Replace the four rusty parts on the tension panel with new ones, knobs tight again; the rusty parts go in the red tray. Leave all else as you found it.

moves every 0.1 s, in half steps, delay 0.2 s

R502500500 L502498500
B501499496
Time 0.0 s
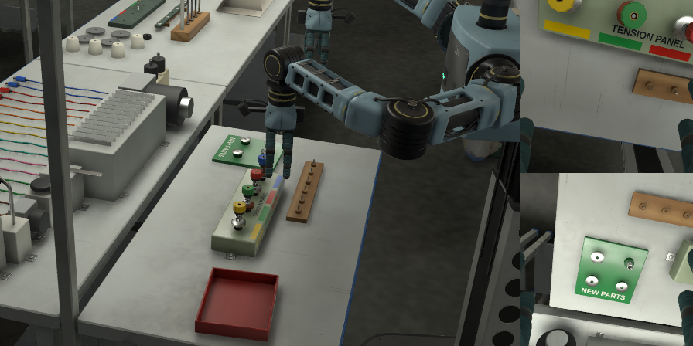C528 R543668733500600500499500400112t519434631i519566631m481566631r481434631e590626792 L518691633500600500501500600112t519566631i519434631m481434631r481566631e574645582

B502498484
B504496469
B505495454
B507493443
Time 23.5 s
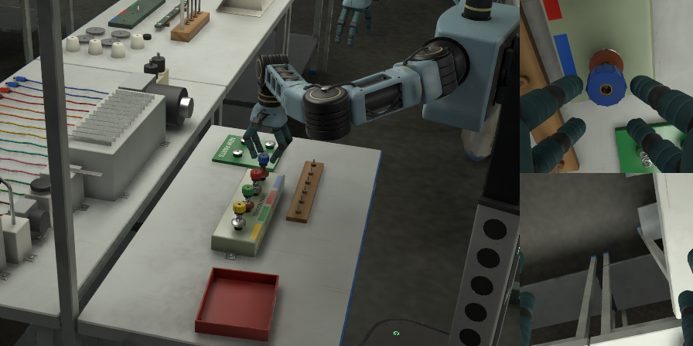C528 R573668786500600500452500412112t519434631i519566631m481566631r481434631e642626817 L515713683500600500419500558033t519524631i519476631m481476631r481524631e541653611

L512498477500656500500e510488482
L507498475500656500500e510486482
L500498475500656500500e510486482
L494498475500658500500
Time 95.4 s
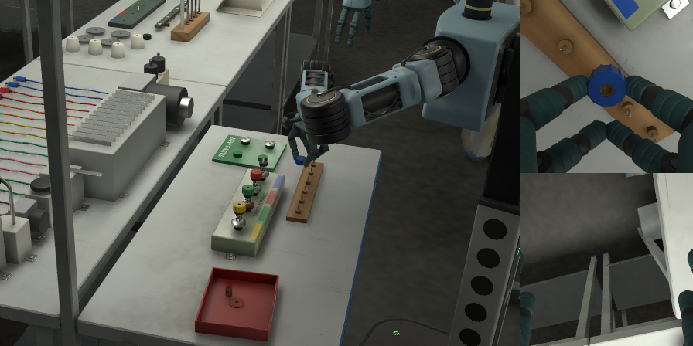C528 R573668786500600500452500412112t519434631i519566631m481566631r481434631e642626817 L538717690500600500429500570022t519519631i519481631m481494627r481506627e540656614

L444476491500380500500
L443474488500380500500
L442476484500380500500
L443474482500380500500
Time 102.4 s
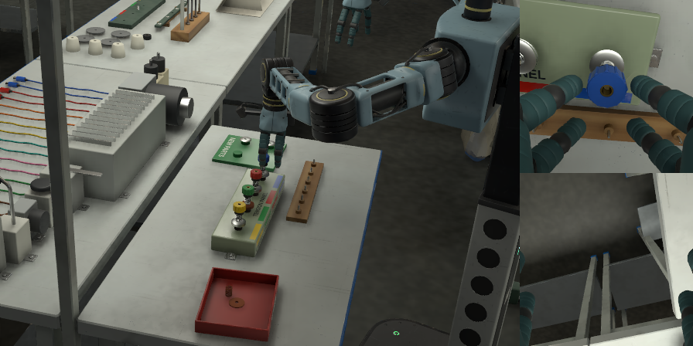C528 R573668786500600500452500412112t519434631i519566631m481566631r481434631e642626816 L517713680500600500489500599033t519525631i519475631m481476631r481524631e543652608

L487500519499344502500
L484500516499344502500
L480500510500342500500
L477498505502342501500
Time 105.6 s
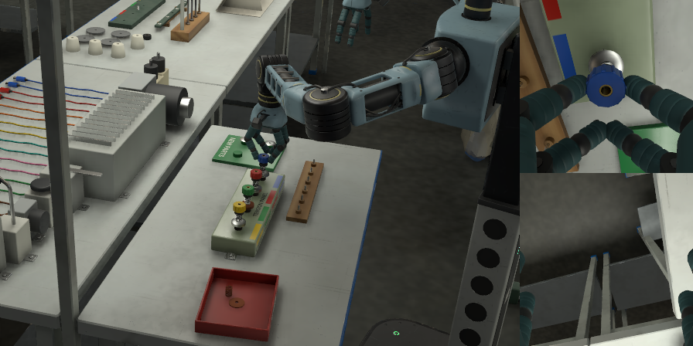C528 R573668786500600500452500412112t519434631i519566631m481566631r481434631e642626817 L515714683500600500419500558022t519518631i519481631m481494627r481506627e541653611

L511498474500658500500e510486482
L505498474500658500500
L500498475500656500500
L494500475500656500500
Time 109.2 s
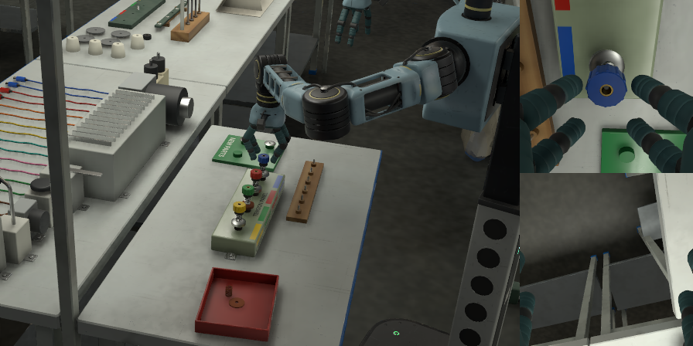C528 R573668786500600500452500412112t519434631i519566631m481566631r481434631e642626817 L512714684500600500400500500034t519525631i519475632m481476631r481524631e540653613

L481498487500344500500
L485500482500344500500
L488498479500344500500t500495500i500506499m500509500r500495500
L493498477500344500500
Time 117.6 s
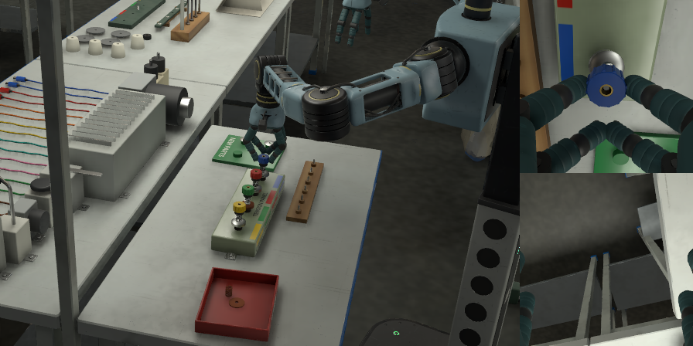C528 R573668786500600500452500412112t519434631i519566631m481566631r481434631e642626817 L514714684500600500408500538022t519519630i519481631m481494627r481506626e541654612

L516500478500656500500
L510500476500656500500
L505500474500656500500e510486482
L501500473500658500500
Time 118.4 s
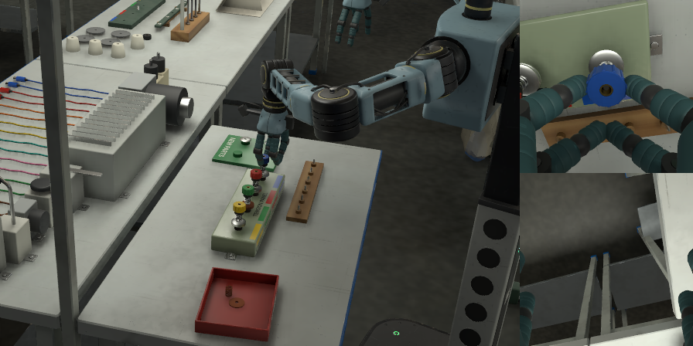C528 R573668786500600500452500412112t519434631i519566631m481566631r481434631e642626817 L516714677500600500558500582022t519519630i519481631m481494627r481506626e544651606

L478500490500656500500
L476500496500656500500
L476498502499658502500e489494513
L478498507499658502500
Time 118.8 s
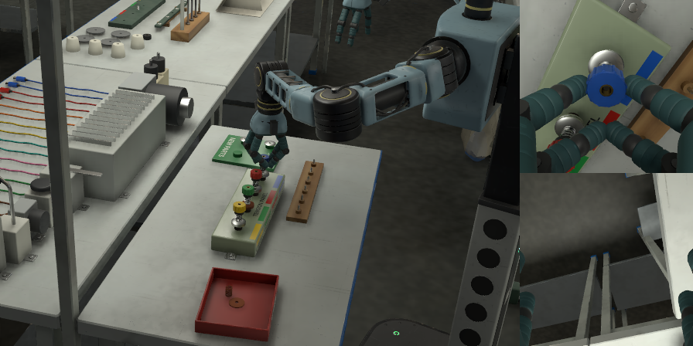C528 R573668786500600500452500412112t519434631i519566631m481566631r481434631e642626817 L512714675500600500600500506022t519519630i519481631m481494627r481506626e545651606

L481498512499658502500
L485500512500630500500t500493498i500511497m500503499r500497499
L492500510500582500500t500501500i500501500m500500499r500501500
L502498501500510500500t500502500i500498500m500498500r500502500
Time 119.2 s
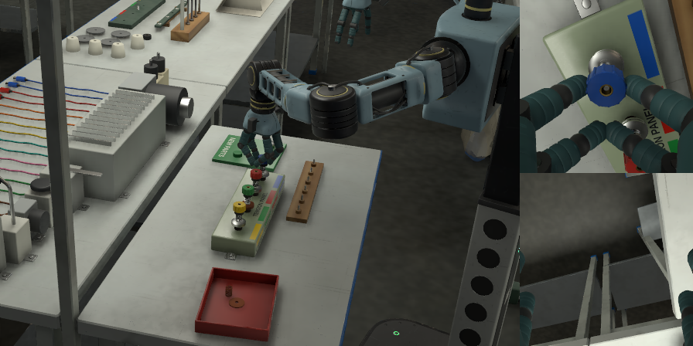C528 R573668786500600500452500412112t519434631i519566631m481566631r481434631e642626816 L509714676500600500569500428022t519519630i519481631m481494627r481506627e543650608

L511498493500438500500t500504500i500496500m500496500r500504500
L517498487500384500500t500505500i500495500m500490502r500510502
L521500488500356500500t500505500i500495499m500487503r500512503
L524500491500346500500t499501500i500498499m500488503r500512503
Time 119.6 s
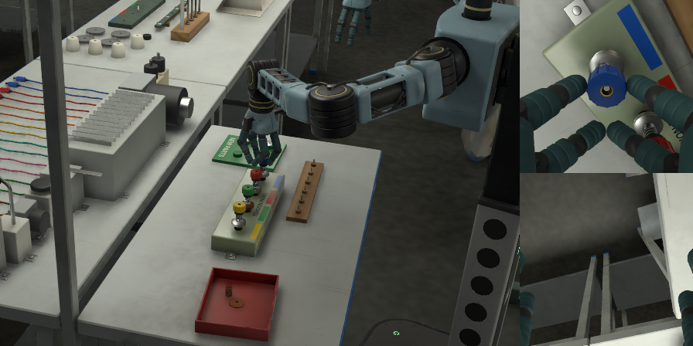C528 R573668786500600500452500412112t519434631i519566631m481566631r481434631e642626817 L509714676500600500580500439030t519523631i519477631m481490627r481510627e543650607

L527498497500344500500m500491503r500509503
L527498501500344500500i500501500m500494502
L525498507500344500500r500504501e500500500
L523500512500344500500e496500505
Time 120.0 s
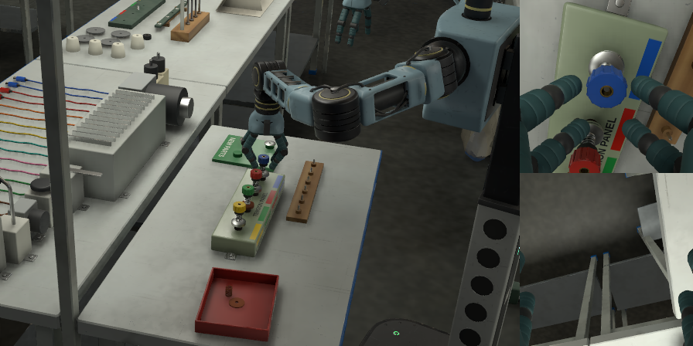C528 R573668786500600500452500412112t519434631i519566631m481566631r481434631e642626817 L513714675500600500597500523033t518524631i519475631m481478631r481522631e545651605

L519500517500344500500e492500510
L516500520500344500500
L511498523500342500500
L504498525500342500500
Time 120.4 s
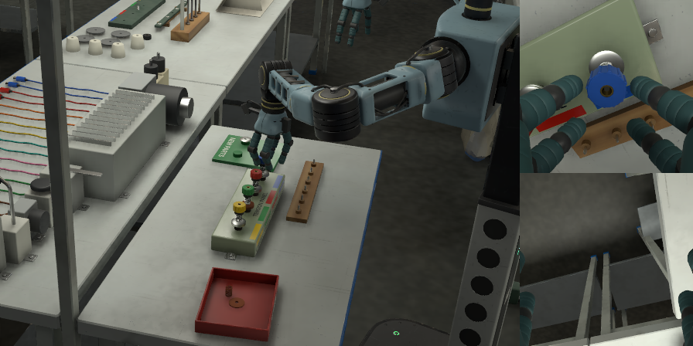C528 R573668786500600500452500412112t519434631i519566631m481566631r481434631e642626817 L516714677500600500543500590033t518524631i519476631m481476631r481524631e544651606

L500498525500342500500
L494498523500344500500
L489500519500344500500
L486500516500344500500e490506518
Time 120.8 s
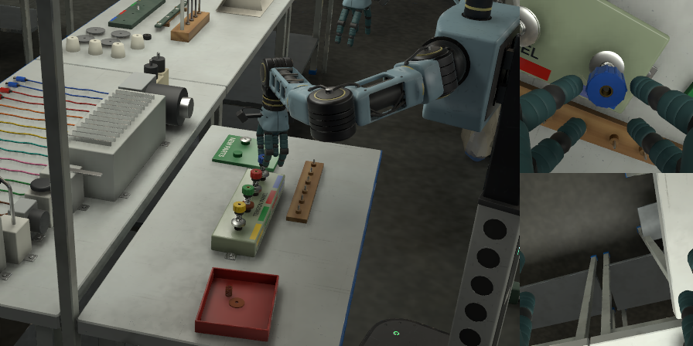C528 R573668786500600500452500412112t519434631i519566631m481566631r481434631e642626817 L516714681500600500456500590033t518524631i519476631m481476631r481524631e542653610

L483498513502344501500e490502518
L480498508500344500500
L478498503500342500500
L476498496500342500500
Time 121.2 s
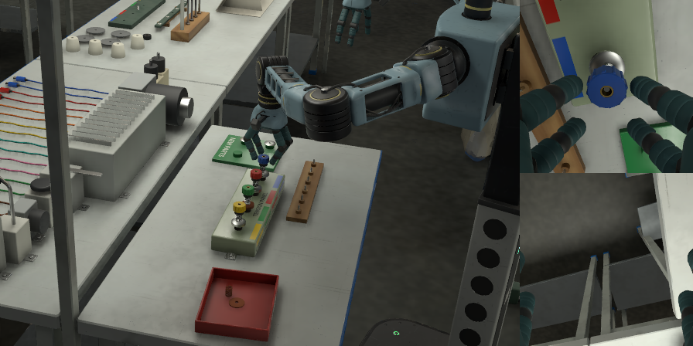C528 R573668786500600500452500412112t519434631i519566631m481566631r481434631e642626817 L513714684500600500403500522033t518524631i519476631m481476631r481524631e540653612

L477500492499344502500
L481500487499344502500
L485500482500344500500
L489498477500344500500t500496500i500504500m500505500r500495500
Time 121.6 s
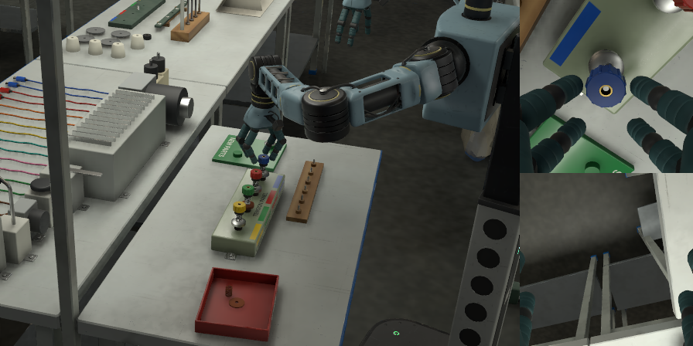C528 R573668786500600500452500412112t519434631i519566631m481566631r481434631e642626817 L509714683500600500422500438033t518524631i519476631m481476631r481524631e540655613

L494498475500344500500e507492486
L499498478500370500500t500496500i500504500m500505500e506494487
L500498487500418500500t500496500i500504500m500505500r500495500
L502500494500462500500t500496500i500499500m500505500r500495500
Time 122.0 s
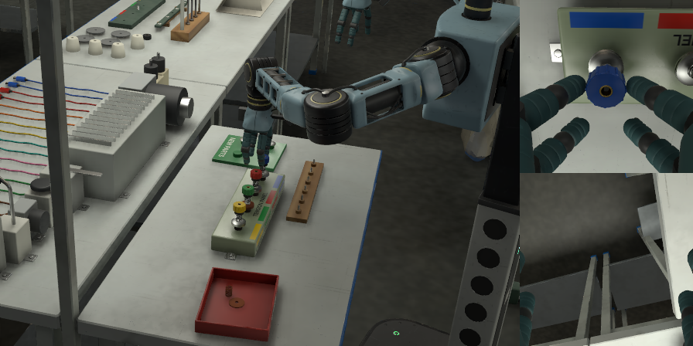C528 R573668786500600500452500412112t519434631i519566631m481566631r481434631e642626817 L507714679500600500497500400026t518521631i519478631m481480631r481520631e542654611

Lt501500500i500501500m500501500r500499500
Lt500495498i500509497m500507497r500493497
Lt500491496i500517494m500513494r500487494
L504498501500508500500t500487495i500522492m500519492r500482492
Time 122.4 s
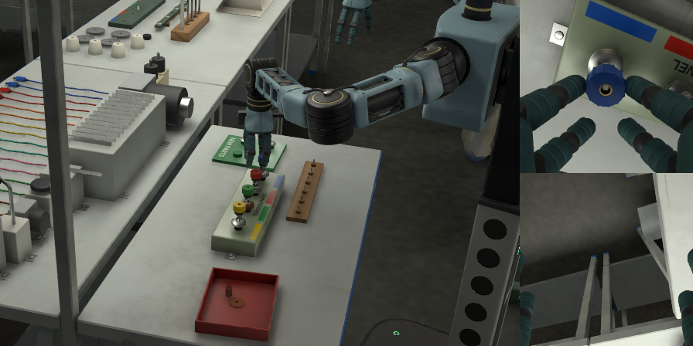C528 R573668786500600500452500412112t519434631i519566631m481566631r481434631e642626816 L507714679500600500514500401025t519520631i519479631m481484631r481516631e542654610

L504498508500548500500t500486495i500522491m500515493r500485493
L505496517500596500500t500485495i500523491m500511495r500490496
L507498522500632500500r500490496
L511498523500646500500
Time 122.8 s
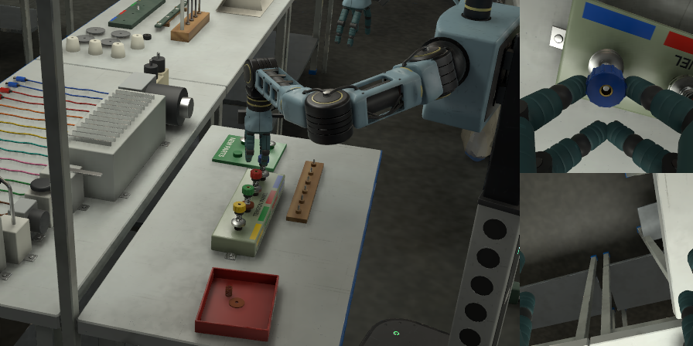C528 R573668786500600500452500412112t519434631i519566631m481566631r481434631e642626817 L507714680500600500492500400022t518518630i519481631m481495626r481506626e541654611

L516498520500650500500
L522498516500652500500
L523498512502654501500e497492503
L525498507500654500500
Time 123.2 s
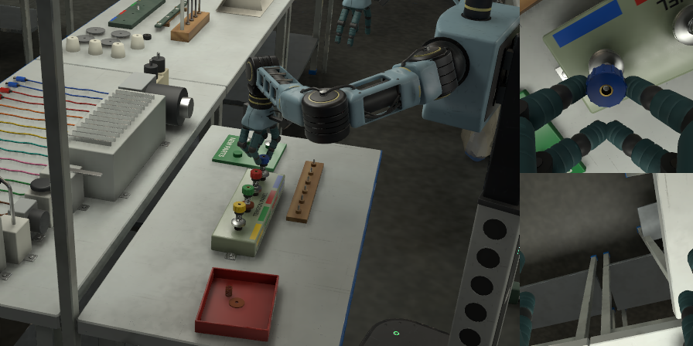C528 R573668786500600500452500412112t519434631i519566631m481566631r481434631e642626817 L509714683500600500420500440021t518519630i519481631m481495627r481506627e540655613

L527498501500652500500
L527498497500652500500
L526498492500652500500
L522498486500648500500
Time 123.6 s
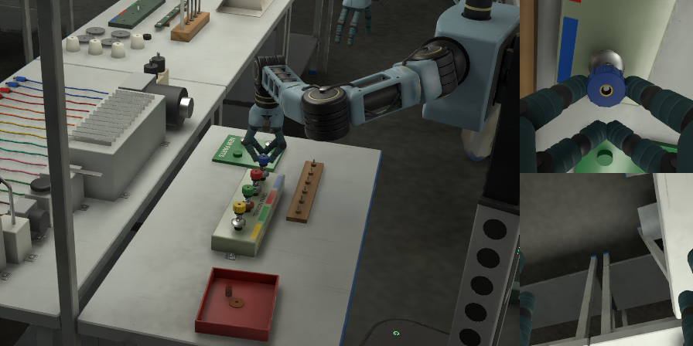C528 R573668786500600500452500412112t519434631i519566631m481566631r481434631e642626817 L513714684500600500403500523021t518518630i519481631m481495627r481506627e540654613

L518498485500626500500
L513498488500602500500
L508498488500582500500
L506498487500574500500
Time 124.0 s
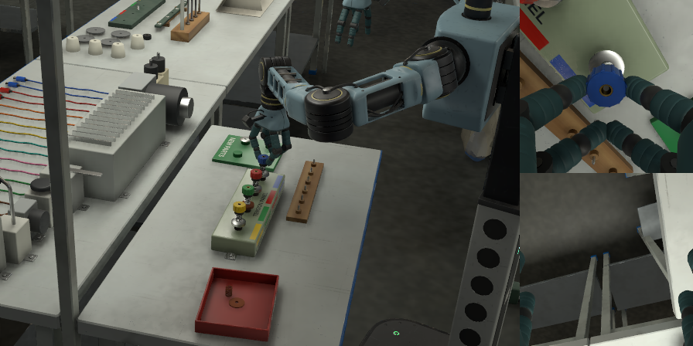C528 R573668786500600500452500412112t519434631i519566631m481566631r481434631e642626817 L516714682500600500445500584021t518518630i519481631m481495627r481506627e542653610

L506498489500570500500
L504498489500570500500
L502498488500570500500
L502498488500570500500
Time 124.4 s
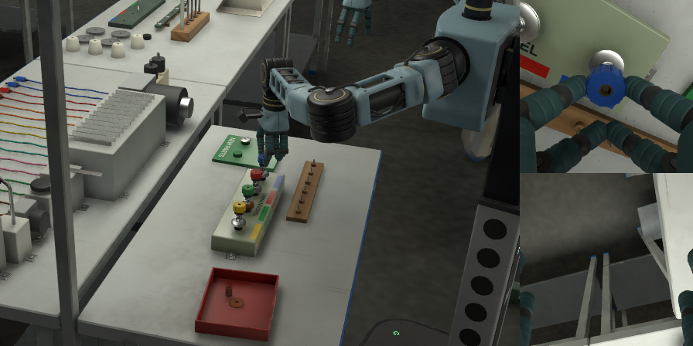C528 R573668786500600500452500412112t519434631i519566631m481566631r481434631e642626817 L517714680500600500484500599021t518518630i519481631m481495627r481506627e543652608

L500498487500570500500
L500498487500570500500e502488494
L498498489500570500500
L498498489499570502500
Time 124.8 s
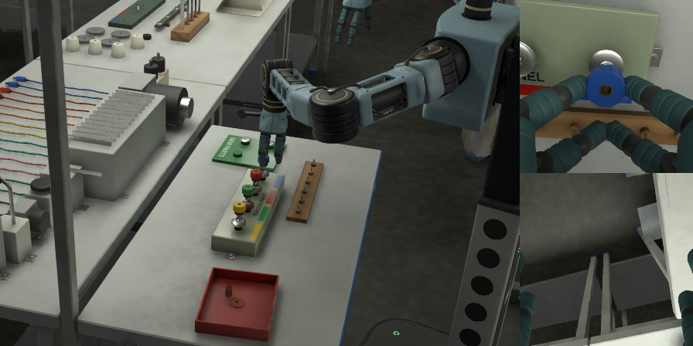C528 R573668786500600500452500412112t519434631i519566631m481566631r481434631e642626817 L517714678500600500524500597021t519518630i519481631m481495627r481506627e544652607

L495498490499570502500
L495498490500568500500
L496498492500556500500
L498498495502542501500
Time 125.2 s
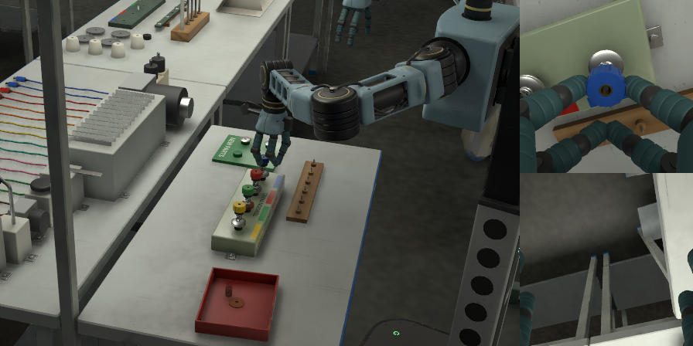C528 R573668786500600500452500412112t519434631i519566631m481566631r481434631e642626816 L516714677500600500560500580021t519518630i519481631m481495627r481506627e544650606

L498498495502530501500
L499498497500526500500
L499498497500524500500
L499498497500524500500
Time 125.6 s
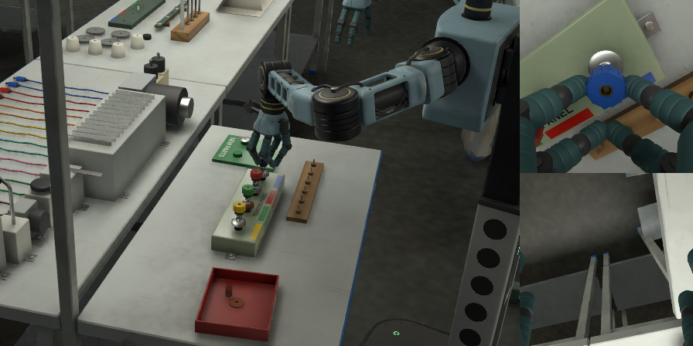C528 R573668786500600500452500412112t519434631i519566631m481566631r481434631e642626817 L515714676500600500575500566021t519518630i519481631m481495627r481506627e545650605

L503498499500498500500
hold
hold
hold
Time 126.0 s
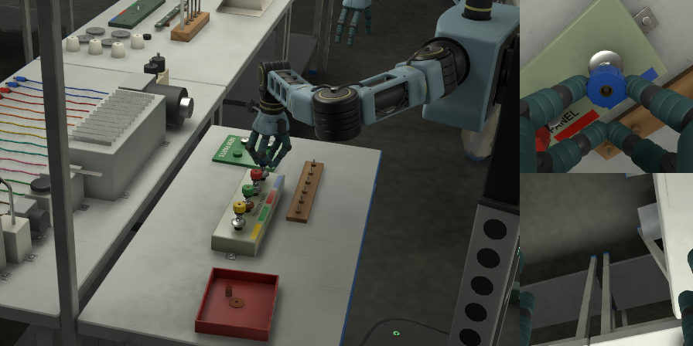C528 R573668786500600500452500412112t519434631i519566631m481566631r481434631e642626816 L515714676500600500578500563021t519518630i519481631m481495627r481506627e545650606

Li501523490
Lt499488496i501520492m500508496r500492496
Lt500495498i501508497m500504498r500497498
Lt500501500i500499500m500499500r500501500
Lt500503500i500497500m500497500r500503500
Lt500504500i500495500m500495500r500504500
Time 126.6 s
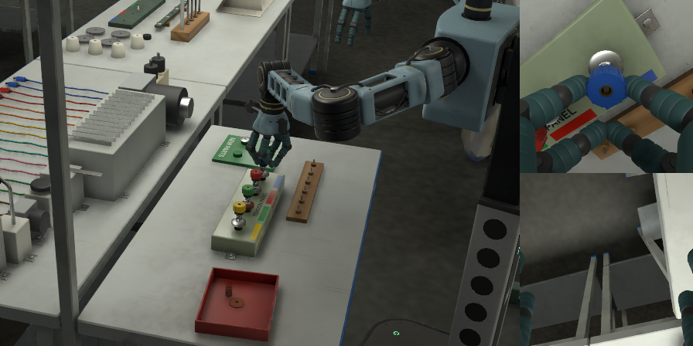C528 R573668786500600500452500412112t519434631i519566631m481566631r481434631e642626817 L515714676500600500577500564023t519519631i519481631m481494627r481507627e545650606

L502484501t500507500i500493500m500487502r500512502
L503466499502502501500i500496500m500486503r500514503
L500450489502512501500t500502500m500487503r500513503
L494448475500526500500m500491502r500509502
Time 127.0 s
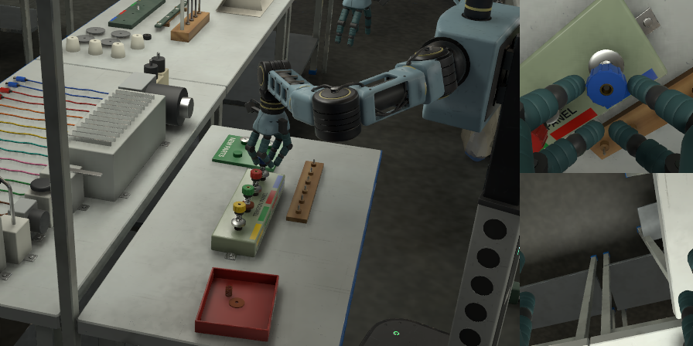C528 R573668786500600500452500412112t519434631i519566631m481566631r481434631e642626816 L515713676500600500577500564034t519525631i519475631m481487628r481514628e545650605

L482458441499548502500
L469472407499570502500m500497501r500503501
L459488374500590500500
L452496352498602499500
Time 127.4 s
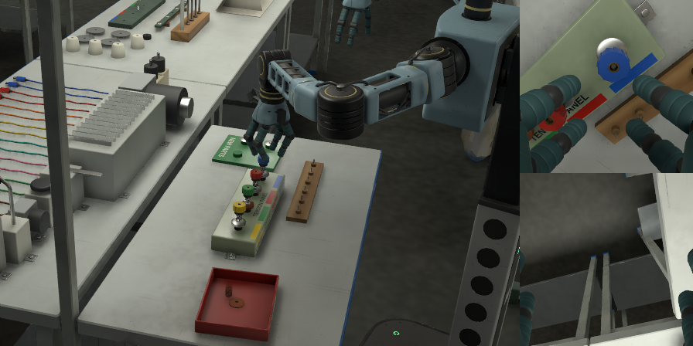C528 R573668786500600500452500412112t519434631i519566631m481566631r481434631e642626816 L513705670499600500587500550036t519526631i519474631m481476630r481524630e549647600

L451502354498602499500
L457506368497594501500
L467512401499576502500
L478520435499556502500
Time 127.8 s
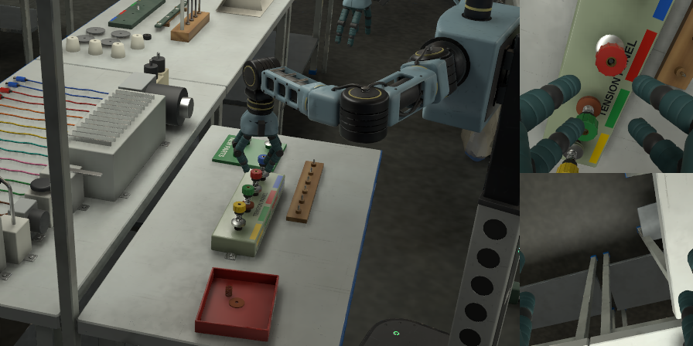C528 R573668786500600500452500412112t519434631i519566631m481566631r481434631e642626816 L505705647500600501600500497036t519526631i519474631m481475631r481525631e559643591

L487518464497534501500
L495512483
hold
L502500501500502500500
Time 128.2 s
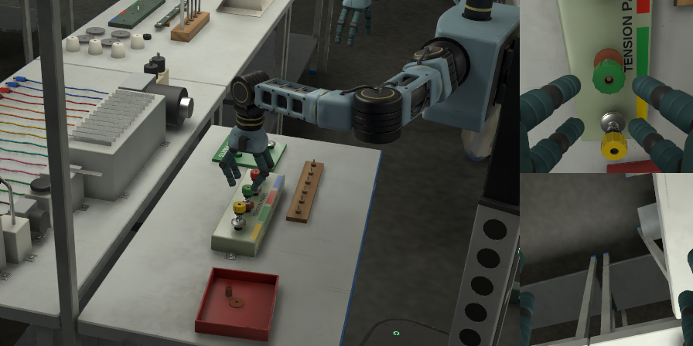C528 R573668786500600500452500412112t519434631i519566631m481566631r481434631e642626817 L501708636500600501594500466036t519526631i519474631m481475631r481525631e562643589

hold
hold
hold
hold
L504510501500510500500
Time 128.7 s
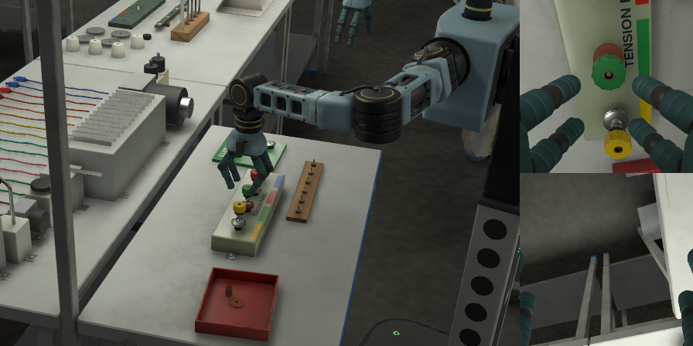C528 R573668786500600500452500412112t519434631i519566631m481566631r481434631e642626816 L501708636500600500594500465036t519526631i519474631m481475631r481525631e561643589

L504524501500520500500
L503532503499526502500
L499530502499526502500t500495500i500506500m500506500r500494500
L499520502499518502500t500498500i500502500m500502500r500498500
L502510501500510500500t500495499i500509498m500508498r500491498
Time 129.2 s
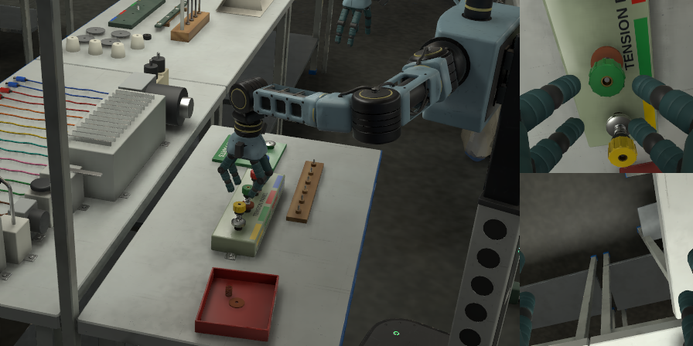C528 R573668786500600500452500412112t519434631i519566631m481566631r481434631e642626816 L501712636500600500589500455035t519526631i519474631m481475631r481525631e561643590

Lt500496500i500505500m500505500r500495500
hold
Lt500502501i500498501m500503501r500497501
Lt500499500i500503500m500501500r500498500
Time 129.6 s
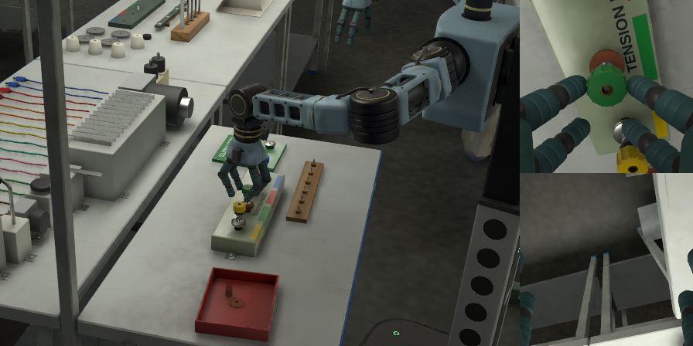C528 R573668786500600500452500412112t519434631i519566631m481566631r481434631e642626816 L501714636500600500586500450025t519521630i519480631m481482630r481518630e560644590

Lt500494498i500511497m500508497r500491497
Lt500489496i500518493m500515493r500485493
L505498498500474500500t500488496i500520492m500516493r500484493
L513498494500426500500t500487496i500520492m500513495r500488495
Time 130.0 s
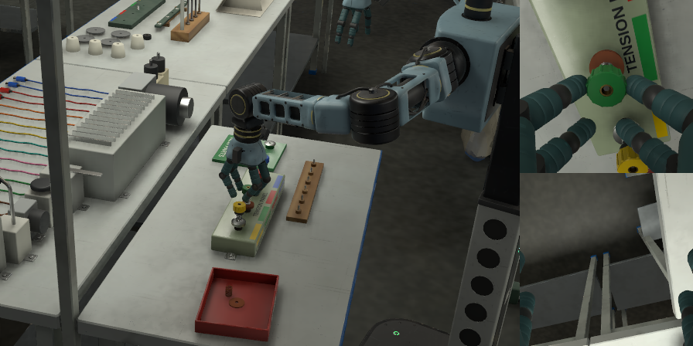C528 R573668786500600500452500412112t519434631i519566631m481566631r481434631e642626817 L501714636500600500586500450023t519519630i519481631m481489629r481511629e560644590

L521498495500382500500m500508497
L526498498500356500500
L527498503500346500500
L525498509502344501500
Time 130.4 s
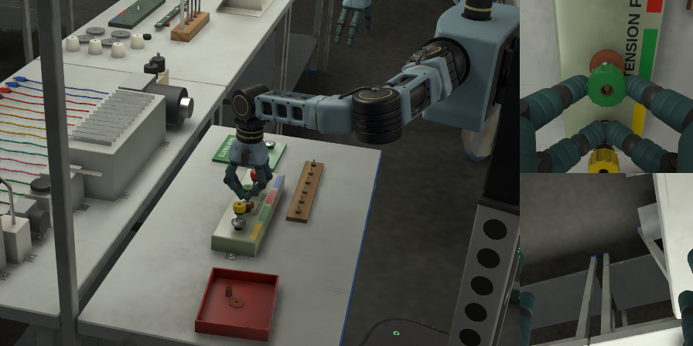C528 R573668786500600500452500412112t519434631i519566631m481566631r481434631e642626817 L503714636500600500600500501022t519519630i519481631m481494627r481506627e562643589

L523498512502344501500
L519498517502344501500
L516498520501342498500
L510498525501342498500
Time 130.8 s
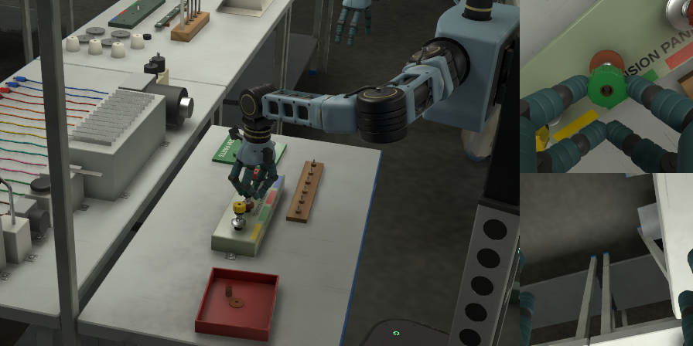C528 R573668786500600500452500412112t519434631i519566631m481566631r481434631e642626816 L507714637499600500562500578022t519519630i519481631m481494627r481506627e564642588

L504498525501342498500
L500498525500344500500
L494498523500344500500
L488498521502344501500
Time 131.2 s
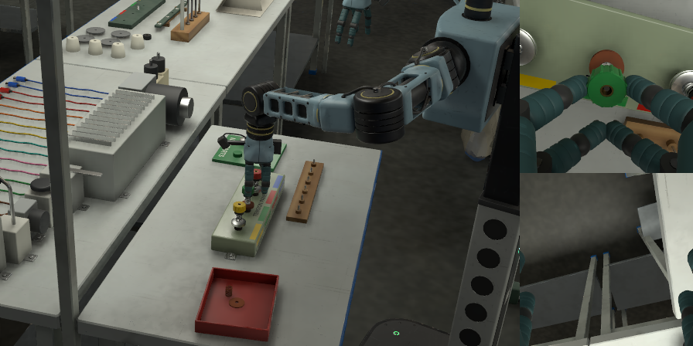C528 R573668786500600500452500412112t519434631i519566631m481566631r481434631e642626816 L508714641500600500477500597022t519519630i519481631m481494627r481506627e562643589

L485498518502344501500
L481498512500344500500
L478498507500342500500
L478498503500342500500
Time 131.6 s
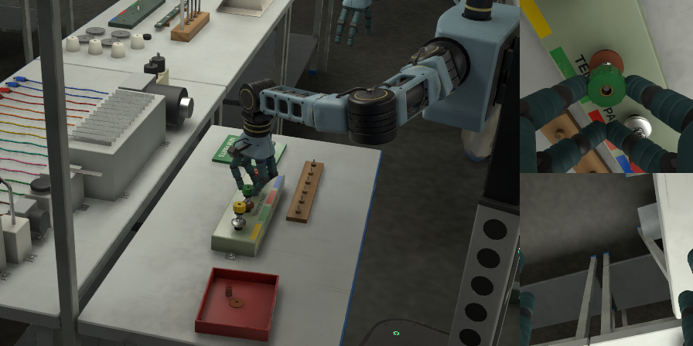C528 R573668786500600500452500412112t519434631i519566631m481566631r481434631e642626816 L505714645500600500410500543022t519519630i519481631m481494627r481506627e559645591

Re499500497 L478498497500342500500e486500510
L479498493500344500500
L481498487500344500500
L485498482500344500500
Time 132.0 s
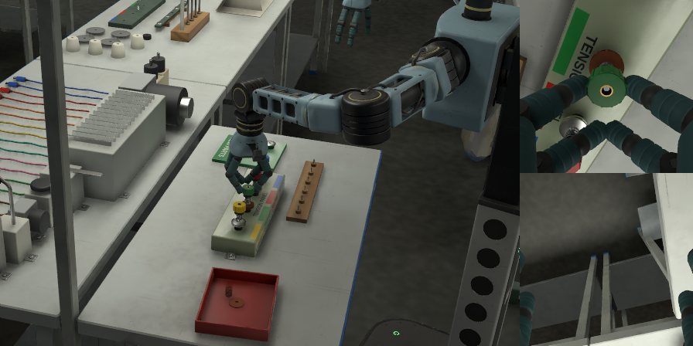C528 R573668786500600500452500412112t519434631i519566631m481566631r481434631e642626816 L502714645500600500406500467022t519519630i519481631m481494627r481506627e557646593

L488498479500344500500
L493498477500344500500
L500498475500344500500
L505498474500344500500
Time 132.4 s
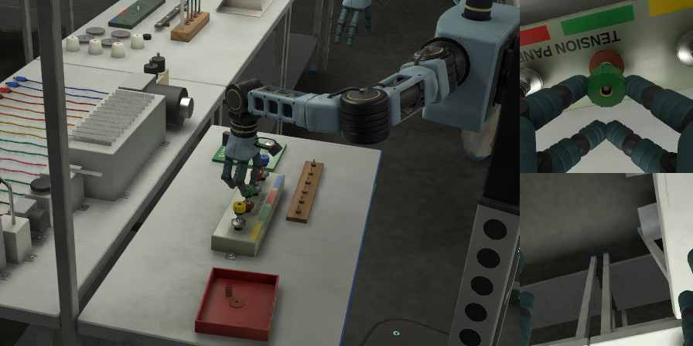C528 R573668786500600500452500412112t519434631i519566631m481566631r481434631e642626816 L499714641500600500478500403022t519519630i519481631m481494627r481506627e557645593

L507498479500370500500t500494498i500510496m500504498r500496498
L506498487500418500500t500501500i500501500m500499500r500499500
L503498499500488500500t500502500i500498500m500498500r500502500
L499498510500562500500t500504500i500496500m500496500r500504500
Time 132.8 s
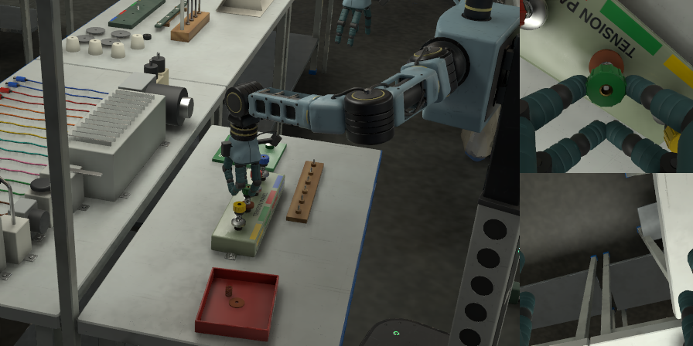C528 R573668786500600500452500412112t519434631i519566631m481566631r481434631e642626816 L499714638500600500551500414023t519519630i519480631m481493627r481506627e559644591

L496498518499616502500t500506500i500495500m500490502r500512502
L500498523499644502500i500495500m500487503r500513503
L504498525499654502500t500501500i500498500m500488503r500513503
L510498525500656500500m500491502
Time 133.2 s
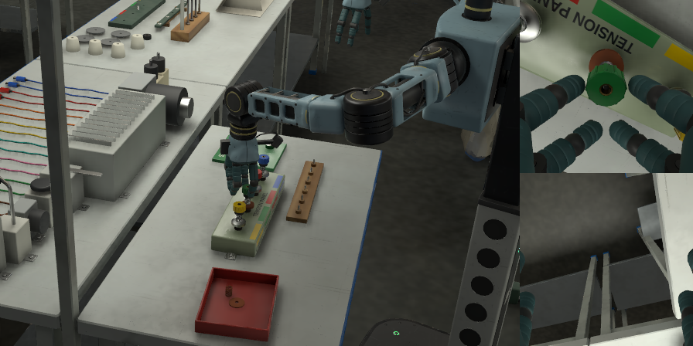C528 R573668786500600500452500412112t519434631i519566631m481566631r481434631e642626816 L498714640500600500505500400034t519525631i519476631m481485629r481515629e557645592

L514500522498656499500i500501500r500505501
L519500519497656501500r500503501
L523498514499656502500m500498501
L526498509500658500500
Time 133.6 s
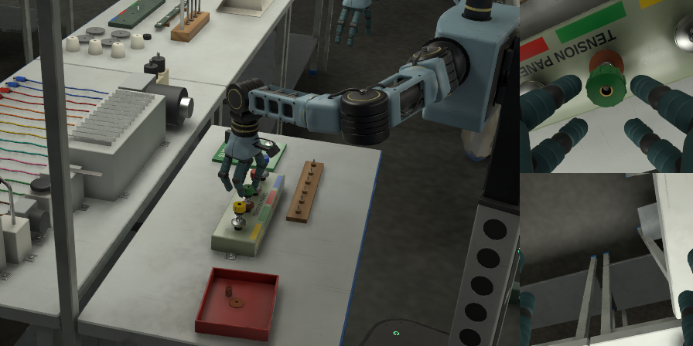C528 R573668786500600500452500412112t519434631i519566631m481566631r481434631e642626816 L500714644500600500425500434033t519524631i519475631m481477631r481523631e556646593

L527498503500658500500r500501500
L528498499500656500500
L525498494500656500500
L523498489499656502500
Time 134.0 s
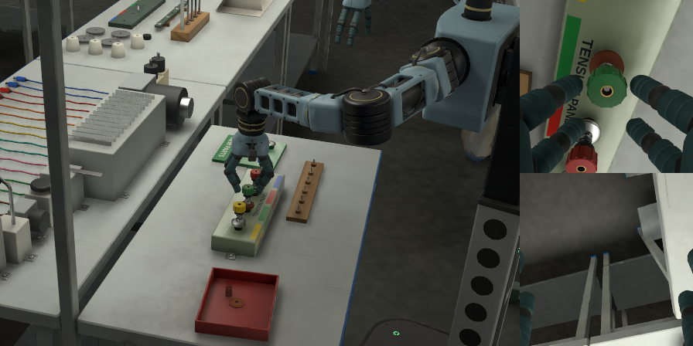C528 R573668786500600500452500412112t519434631i519566631m481566631r481434631e642626816 L504714645500600500400500507033t519524631i519475631m481476631r481524631e557645592

L520500484499656502500
L516500478499656502500
L512498477498656499500
L507498475498656499500
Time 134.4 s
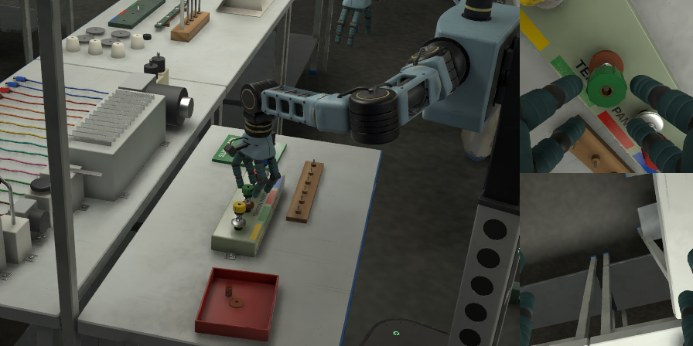C528 R573668786500600500452500412112t519434631i519566631m481566631r481434631e642626816 L507714643499600500452499588033t519524631i519475631m481476631r481524631e561643590

L500498477498658499500
L495498477500658500500
L491498478500658500500
L487498483500656500500
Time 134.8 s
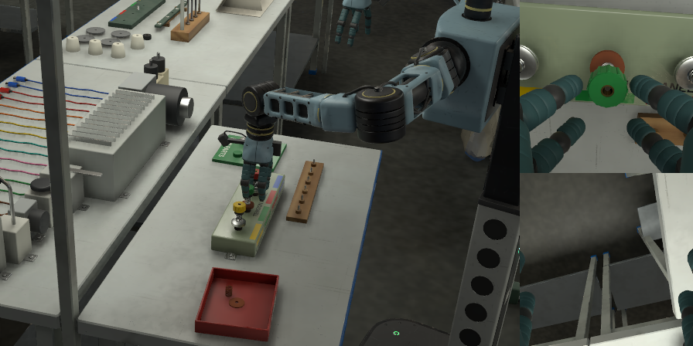C528 R573668786500600500452500412112t519434631i519566631m481566631r481434631e642626816 L507714639500600500539500592033t519524631i519475631m481476631r481524631e563642588

L482498485499656502500
L480500491499656502500
L478500497499656502500t500491501i500505500m500506500r500495500
L478498501500656500500
